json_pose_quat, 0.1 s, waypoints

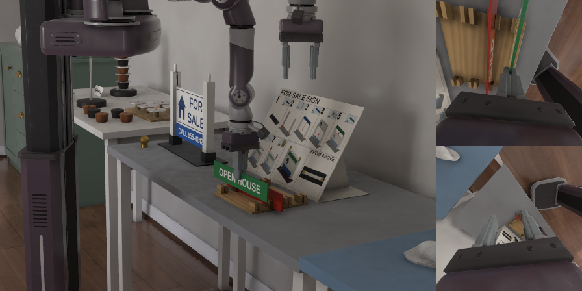R 504 -260 404, 1 0 -100, -100 0 -1, 51. L 378 7 85, 0 -1 -100, -85 -53 0, 4. Base. Camera 348 -1844 602, -2 97 -23, 100 2 2
{"right": {"position": [0.504, -0.260, 0.404], "rotation": [0.002, -0.707, 0.707, -0.003], "gripper": 0.051}, "left": {"position": [0.378, 0.007, 0.085], "rotation": [0.004, 0.874, -0.486, 0.003], "gripper": 0.004}, "base": [0.000, 0.000, 0.000]}

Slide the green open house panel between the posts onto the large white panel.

{"right": {"position": [0.504, -0.260, 0.403], "rotation": [0.006, -0.707, 0.707, -0.001]}, "left": {"position": [0.374, 0.022, 0.114], "rotation": [0.003, 0.874, -0.486, 0.000], "gripper": 0.000}, "base": [0.000, -0.001, 0.000]}
